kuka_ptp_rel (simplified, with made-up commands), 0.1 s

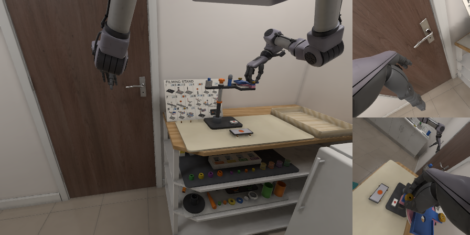R joints 14 37 94 74 -101 -75, 443 -379 305, 0 0 -100, 5 100 0, 18, tips 15 28 124, 22 62 126, 5 62 125, -11 40 62, -27 38 56. L joints 21 21 79 22 -64 -4, 593 425 272, 0 0 -100, -100 0 0, 96, tips 15 12 123, 26 -105 124, 5 -106 125, -16 -106 122, -40 -102 103. Torso joints 788. Base. Camera -417 247 471, 91 -18 -38, -19 -98 1

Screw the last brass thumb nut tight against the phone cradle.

R: PTP_REL {A1 -4.30, A2 1.94, A3 4.31, A4 -2.11, A5 8.17, A6 10.40}
R: GRIP(3.0)
R: SET_ring({ring_x 0.0, ring_y 0.0, ring_z -1.3})
L: PTP_REL {A1 0.06, A2 0.01, A3 -0.05, A4 0.01, A5 0.00, A6 -0.02}
